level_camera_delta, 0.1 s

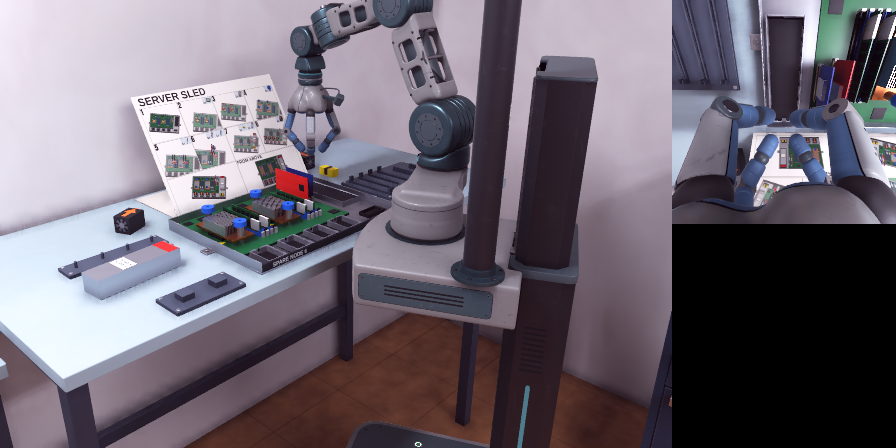R -64 464 1590, -1 100 -1, -100 -1 -3, 31, tips 0 -28 154, 23 0 153, 0 22 153, -23 0 153. Base. Camera 584, 0 39 92, 100 0 0

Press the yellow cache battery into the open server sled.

R522502558501499499522t500491503i514500504m500514505r487500505 B500500499
